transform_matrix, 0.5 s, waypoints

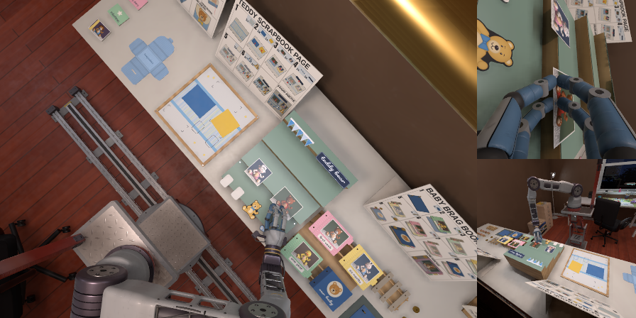R 640 -202 85, 71 57 -41, 50 0 86, 0, tips 18 -6 147, 18 7 147, -18 8 148, -18 -9 148. Base. Camera 620 -13 1192, 3 6 -100, 75 -66 -1
matrix: -0.497 0.503 0.707 0.640 0.819 0.003 0.574 -0.202 0.287 0.864 -0.414 0.085; gripper: 0.000; thumb: 0.018 -0.006 0.147; index: 0.018 0.007 0.147; middle: -0.018 0.008 0.148; ring: -0.018 -0.009 0.148
base: 0.000 0.000 0.000

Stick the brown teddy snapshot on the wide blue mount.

matrix: -0.494 0.510 0.704 0.635 0.818 -0.002 0.576 -0.193 0.295 0.860 -0.417 0.140; thumb: 0.018 -0.004 0.145; index: 0.018 0.004 0.144; middle: -0.018 0.002 0.145; ring: -0.018 -0.004 0.145
